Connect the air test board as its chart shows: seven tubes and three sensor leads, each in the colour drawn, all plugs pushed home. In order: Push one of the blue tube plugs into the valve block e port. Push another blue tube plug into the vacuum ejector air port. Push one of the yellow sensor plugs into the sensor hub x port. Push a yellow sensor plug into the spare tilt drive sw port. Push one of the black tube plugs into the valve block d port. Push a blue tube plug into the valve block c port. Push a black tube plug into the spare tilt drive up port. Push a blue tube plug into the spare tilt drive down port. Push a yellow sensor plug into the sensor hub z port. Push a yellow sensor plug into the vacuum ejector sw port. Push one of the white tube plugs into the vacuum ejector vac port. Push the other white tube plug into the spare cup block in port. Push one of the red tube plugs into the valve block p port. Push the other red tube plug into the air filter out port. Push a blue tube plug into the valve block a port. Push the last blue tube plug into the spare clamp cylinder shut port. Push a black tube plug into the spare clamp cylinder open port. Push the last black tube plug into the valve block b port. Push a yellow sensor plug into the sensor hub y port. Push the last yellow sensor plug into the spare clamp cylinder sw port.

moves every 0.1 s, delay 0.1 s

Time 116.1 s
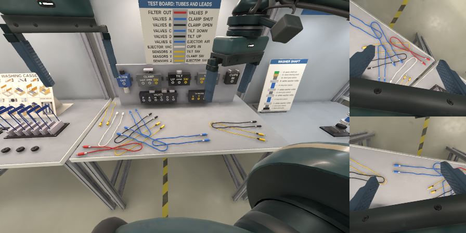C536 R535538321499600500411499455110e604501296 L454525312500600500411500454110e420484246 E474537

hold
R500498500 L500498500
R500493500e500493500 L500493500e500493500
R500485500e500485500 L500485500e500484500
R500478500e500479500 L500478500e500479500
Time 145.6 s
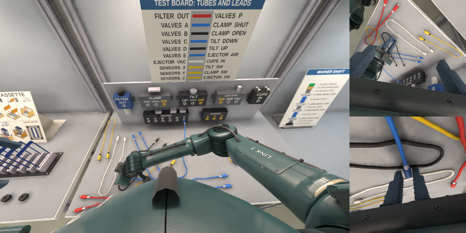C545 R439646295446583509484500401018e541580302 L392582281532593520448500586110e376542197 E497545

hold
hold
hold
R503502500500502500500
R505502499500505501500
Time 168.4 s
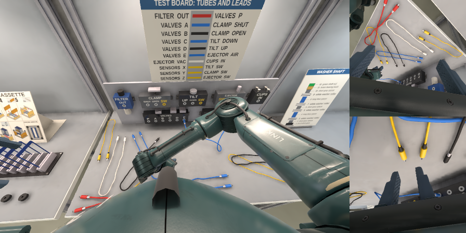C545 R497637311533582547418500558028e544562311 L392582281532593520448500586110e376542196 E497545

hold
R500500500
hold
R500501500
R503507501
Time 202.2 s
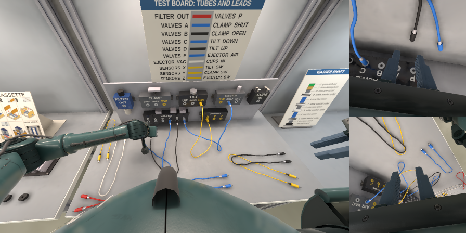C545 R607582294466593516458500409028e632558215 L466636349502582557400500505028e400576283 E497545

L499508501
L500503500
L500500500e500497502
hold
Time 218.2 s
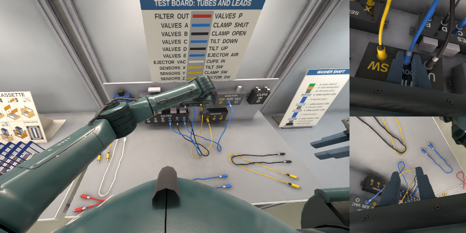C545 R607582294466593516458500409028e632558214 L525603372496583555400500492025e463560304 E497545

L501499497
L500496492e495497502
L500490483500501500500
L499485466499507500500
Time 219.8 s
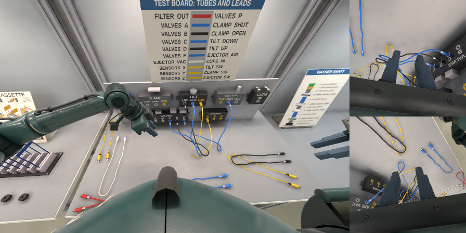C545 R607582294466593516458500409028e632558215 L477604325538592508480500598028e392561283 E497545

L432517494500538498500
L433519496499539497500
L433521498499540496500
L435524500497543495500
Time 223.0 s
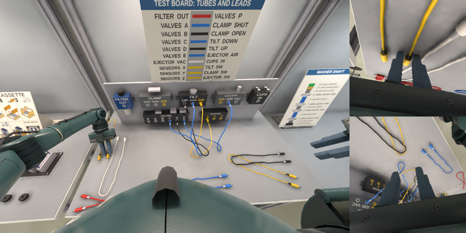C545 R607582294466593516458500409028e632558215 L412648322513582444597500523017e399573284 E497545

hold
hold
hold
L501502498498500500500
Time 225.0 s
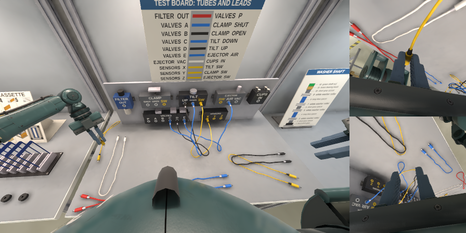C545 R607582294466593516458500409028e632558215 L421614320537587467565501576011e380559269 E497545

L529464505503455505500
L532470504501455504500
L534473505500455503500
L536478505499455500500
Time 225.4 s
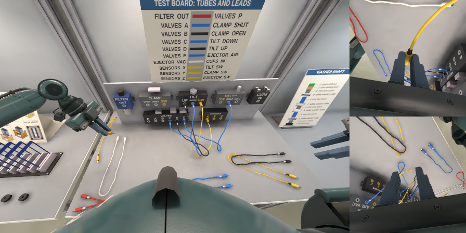C545 R607582294466593516458500409028e632558215 L436598323540592501497500600011e374552259 E497545

L537482505499456498500
L538488504500457497500
L538492504501458496500
L539496503503460495500
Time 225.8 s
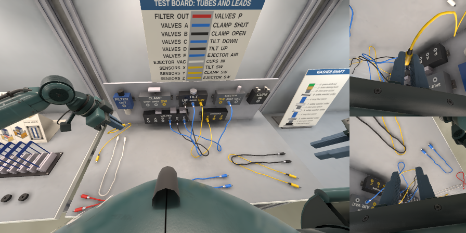C545 R607582294466593516458500409028e632558215 L450593324535591523445500583011e375552261 E497545

L540499503504461495500
L542503503505461495500
L545508503506459496500
L546511503506460497500
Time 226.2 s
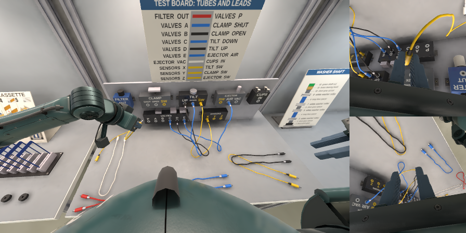C545 R607582294466593516458500409028e632558215 L469594326516586549406499533011e389560281 E497545

L545513502506463498500
L538512501504472499500
L527509500502486499500
L515506500
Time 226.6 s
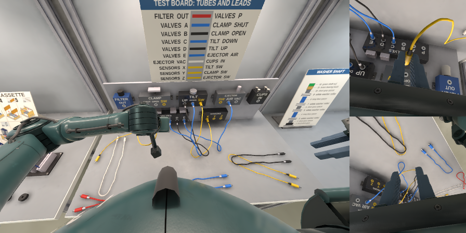C545 R607582294466593516458500409028e632558215 L485598327496582557400500494011e413568296 E497545

hold
hold
L500500500
hold
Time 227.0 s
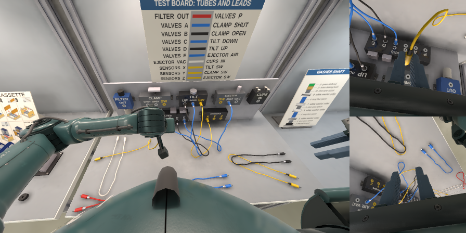C545 R607582294466593516458500409028e632558215 L486599327497582557400500494011e415569297 E497545

hold
B500499500
B500497500
B500493500
B499490500
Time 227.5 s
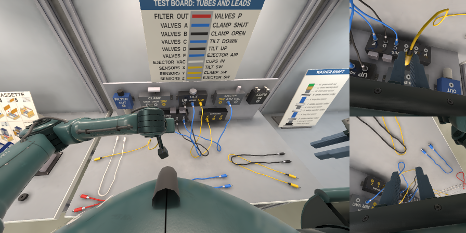C545 R607582294466593516458500409028e632558215 L487599327497582557400500494011e415569297 E497545

B499486500
B500482500
B500479500
B500476500
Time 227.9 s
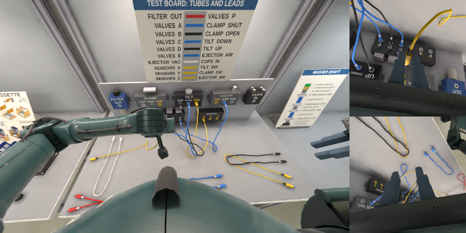C545 R607582294466593516458500409028e631558215 L487599327497582557400500494011e414569297 E497545

B500474500
B500471500
B499468500
B499466500
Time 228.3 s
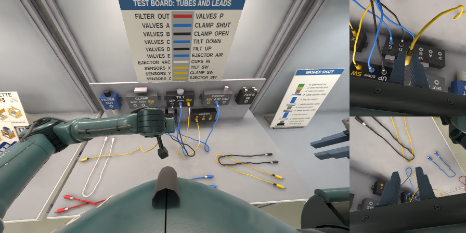C545 R607582294466593516458500409028e630558215 L487599327497582557400500494011e413569296 E497545

B500465500
B500463500
B500462500
B499461500
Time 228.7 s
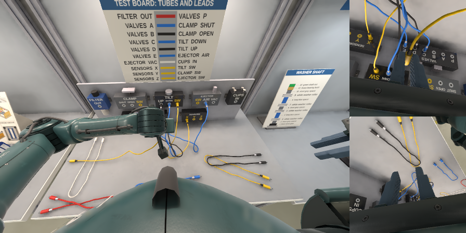C545 R607582294466593516458500409028e630558215 L487599327497582557400500494011e413569296 E497545

B499460500
B499460500
B500460500
B500461500
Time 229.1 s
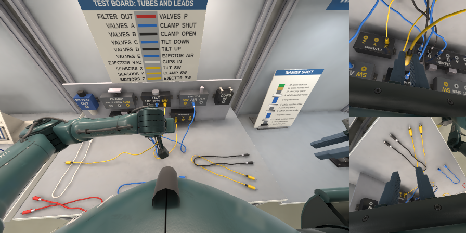C545 R607582294466593516458500409028e632558215 L486599327497582557400500494011e415569297 E497545

B500462501
B499463501
B499464500
B499466499
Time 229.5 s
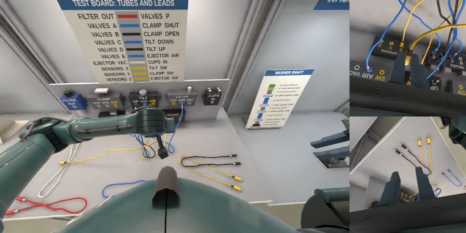C545 R607582294466593516458500409028e632558215 L486599327497582557400500494011e415569297 E497545

B500468500
B500470500
B500473500
B500476500
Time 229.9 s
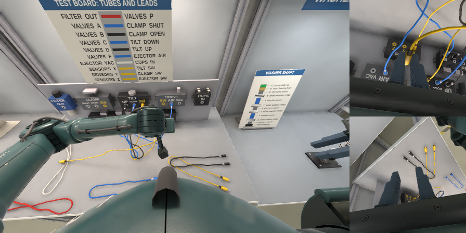C545 R607582294466593516458500409028e630558215 L486599327497582557400500494011e413569296 E497545

B500478500
B500481500
B500485500
B500489500
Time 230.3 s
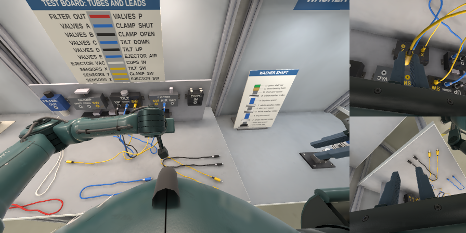C545 R607582294466593516458500409028e631558215 L486599327497582557400500494011e415569296 E497545

B499493500
B499496500
hold
hold
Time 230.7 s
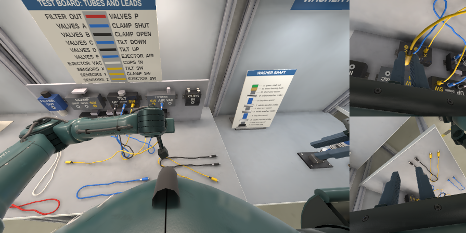C545 R607582294466593516458500409028e632558215 L486599327497582557400500494011e415569297 E497545

hold
hold
E511500
E535500
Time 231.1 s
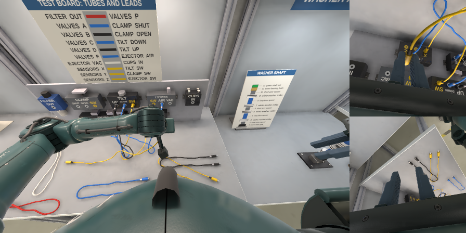C545 R607582293466593516458500409028e632558214 L487599327497582557400500495011e415569297 E498545

E560500
E571500
E558500
hold
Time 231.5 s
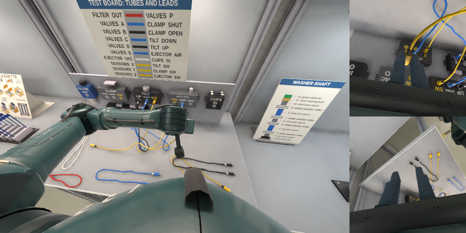C545 R619582268470593523439500421028e625558186 L509599328510582556401500517011e433569315 E510545

hold
hold
hold
hold
hold
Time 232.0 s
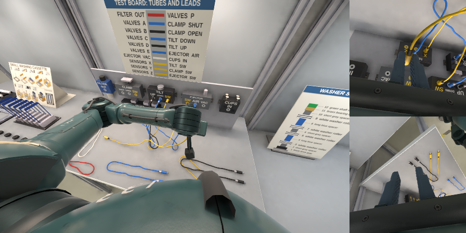C545 R622582258472593525432500426028e621558176 L517599327514582555403500525011e440569320 E515545

L500501499
L499506496
L499515494
L501531502
L505544514
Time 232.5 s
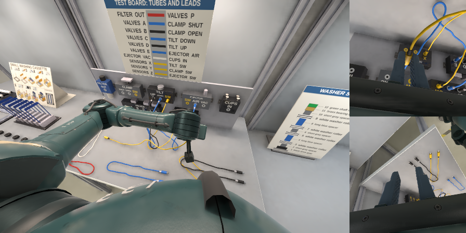C545 R622582258472593525432500426028e621558176 L517606327514582555403500525011e439572319 E515545

L508549527501500500500e496513493
L510548535e500509495
L511543542e504507497
L512537545e509506498
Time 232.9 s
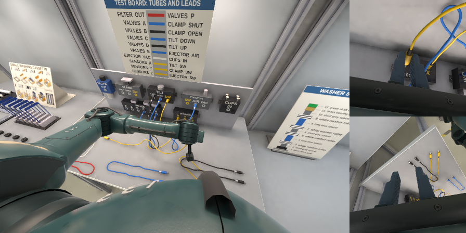C545 R622582258472593525432500426028e621558176 L521626340514582556403500525011e439577316 E515545

L512529545e513504499
L511520541e514501501
L509511531
L506504520
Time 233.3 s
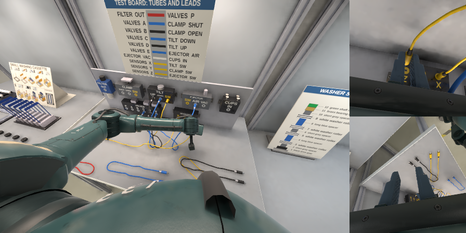C545 R622582258472593525432500426028e621558176 L525636357514582555403500525011e444578317 E515545

L503500510
hold
hold
hold
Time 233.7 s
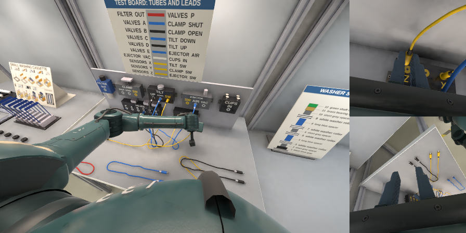C545 R622582258472593525432500426028e621558176 L526636359514582556403500525011e445578317 E515545

L498500507498500501500
L497500513496500501500
L498499517496500501500
L500499516497500501500
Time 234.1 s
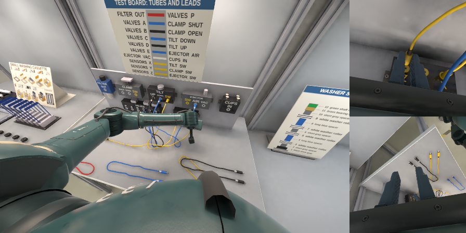C545 R622582258472593525432500426028e621558176 L525636364513584552403500525011e446577317 E515545

L502499511
L502499507
L502498505
L501496505
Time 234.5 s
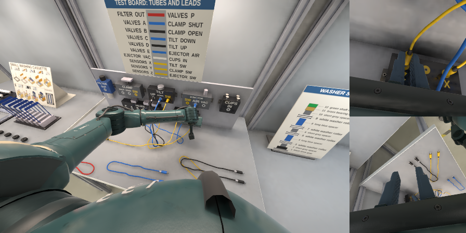C545 R622582259472593525432500426028e621558176 L526636367513585551403500525011e448576318 E515545

hold
L501496506
L501496509
L501496513
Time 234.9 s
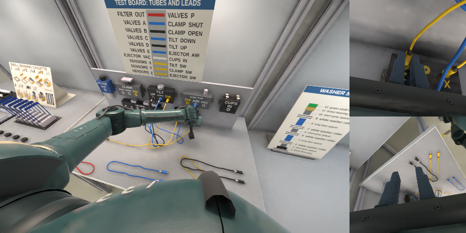C545 R622582259472593526432500426028e621558176 L526636367513585550403500525011e448576318 E515545

L501495517502499500500
L500496517503499500500
L500496521
L500496524
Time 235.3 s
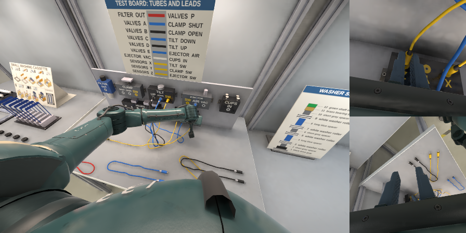C544 R622581259472593526432500426028e621558177 L526636369513586550403500525011e449576319 E515545

L500496527
L499496530505498500500
hold
L499496530
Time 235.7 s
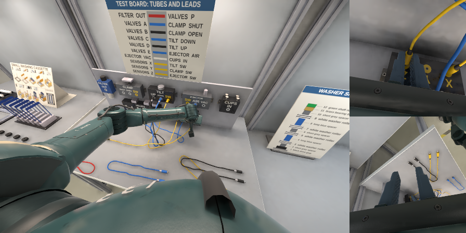C544 R622581259472593526432500426028e621558177 L526636370513586549403500526011e449576319 E515545

hold
hold
L499498514504498499500e500496502
L499499503502499499510
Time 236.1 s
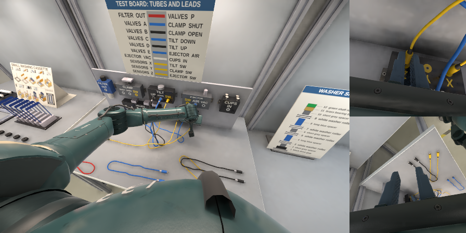C544 R622582259472593526432500426028e621558177 L526636369513585550403500526011e449575319 E515545

L500500500501499500506
L500501499
hold
hold
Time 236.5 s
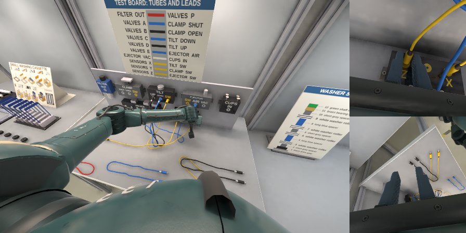C545 R622582259472593526432500426028e621558176 L526636368513585552403500525017e448576318 E515545

L500501500
L499500498
L499500497
L499500498
L499501499
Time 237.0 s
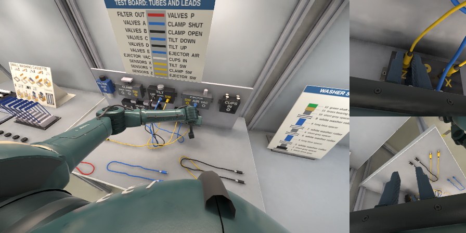C545 R622582258472593525432500426028e621558176 L526636368513585552403500525017e448576318 E515545

hold
L499500500499500500483
hold
L500500500500500500500
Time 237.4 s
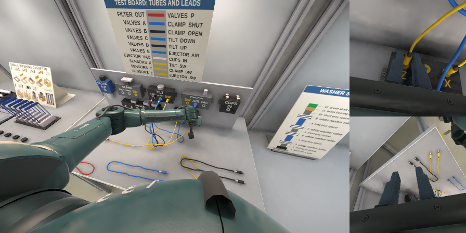C545 R622582258472593525432500426028e621558176 L525636367513585551403500525012e447576318 E515545

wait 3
L500500500
L500499500
hold
hold
L500499504
L499499509501500500500
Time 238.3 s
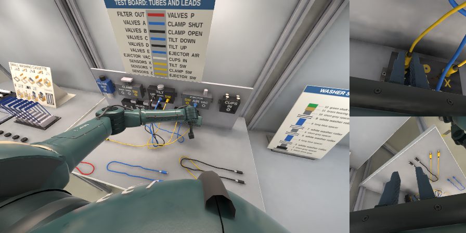C545 R622582258472593525432500426028e621558176 L525636367513585551403500525011e448576318 E515545

L499499513
L498499515502499500500
L498499519
L497499522
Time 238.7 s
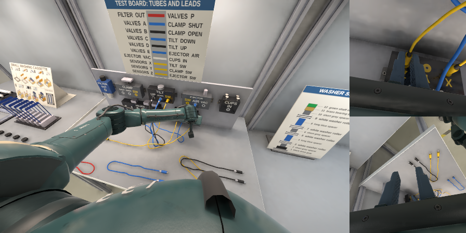C544 R622582259472593526432500426028e621558177 L526636369514585551403501526011e448576319 E515545

L497499524503498501500
L496499524503497501500
hold
hold
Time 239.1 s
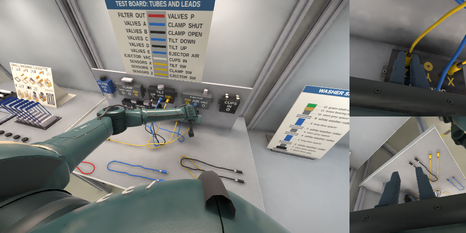C544 R622582259472593526432500426028e621558177 L526636371515584552403501526011e449576319 E515545

hold
L497500512501498501500
L499500502500499501518
L500500500
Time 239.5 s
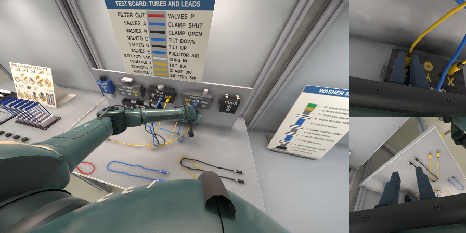C545 R622582259472593526432500426028e621558176 L526636370515584552403501526011e448576318 E515545

L500500500499499501500
hold
L501499500
L499495495e498494503
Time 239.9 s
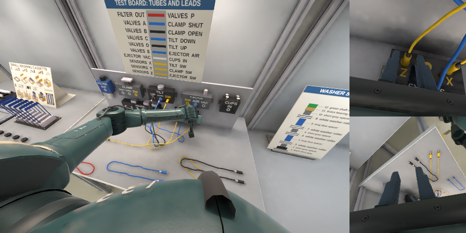C545 R622582258472593525432500426028e621558176 L526635369514584552403500525029e448576318 E515545

L496488486
L491478470
L486472456
L479472449
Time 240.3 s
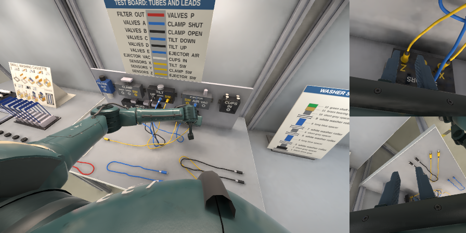C545 R622582258472593525432500426028e621558176 L522627358514584552403500525029e441574318 E515545

L473473447e470494498
L466475448e466492497
L459478451
L452481456499498501500
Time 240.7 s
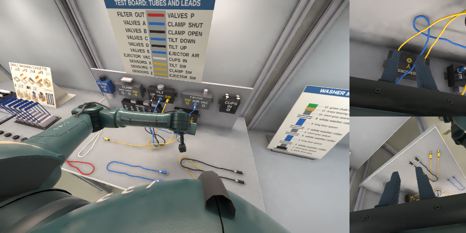C545 R622582258472593525432500426028e621558176 L509617336514584552403500525029e427572316 E515545

L446483462498494501500
L439488472495488503500e459490484
L434493481492482506500e459485484
L431497493490479506500
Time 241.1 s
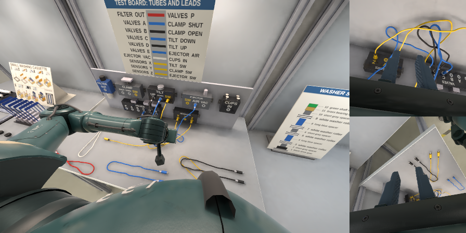C545 R622582258472593525432500426028e621558176 L484611324503588548401497510029e409568310 E515545

L429499501489478505500
L429501505490479502500
L431502506494480500500
L431502505499480498500
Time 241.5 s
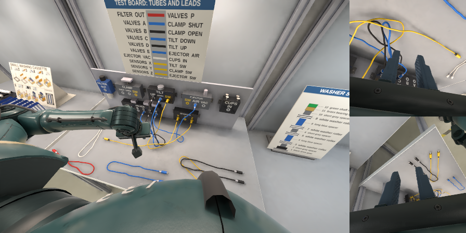C545 R622582258472593525432500426028e621558176 L455611325487593535402494480029e388557294 E515545

L432502505502480498500
L432504507506478499500
L433507511509475501500
L437514519509471503500
